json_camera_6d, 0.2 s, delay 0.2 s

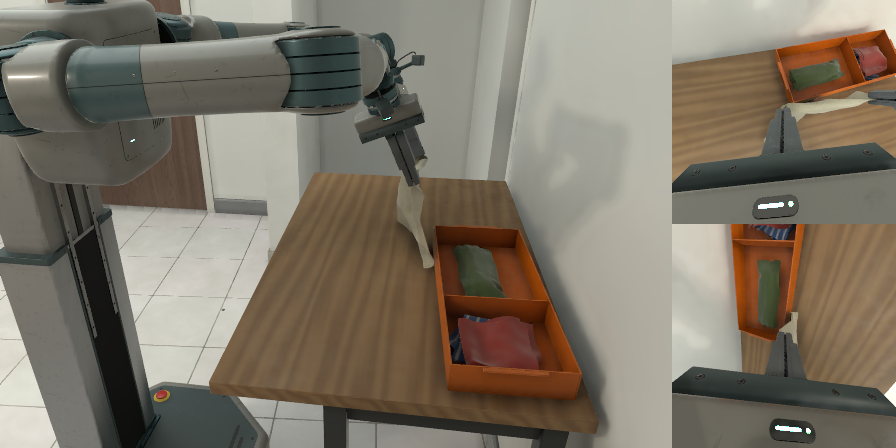R 159 -95 1084, 39 78 48, -91 28 29, 2. L 199 -174 1255, 40 91 10, -28 23 -93, 2. Base. Camera 625, -1 -89 -45
{"right": {"position": [0.159, -0.095, 1.084], "rotation": [-0.092, 0.556, -0.826, -0.914, 0.281, 0.291], "gripper": 0.002}, "left": {"position": [0.199, -0.174, 1.255], "rotation": [0.871, -0.347, -0.348, -0.283, 0.226, -0.932], "gripper": 0.002}, "base": [0.000, 0.000, 0.000]}

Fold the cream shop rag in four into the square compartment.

{"right": {"position": [0.111, -0.074, 1.102], "rotation": [-0.090, 0.552, -0.829, -0.902, 0.307, 0.303], "gripper": 0.000}, "left": {"position": [0.146, -0.155, 1.273], "rotation": [0.893, -0.305, -0.332, -0.271, 0.224, -0.936], "gripper": 0.000}, "base": [0.000, 0.000, 0.000]}
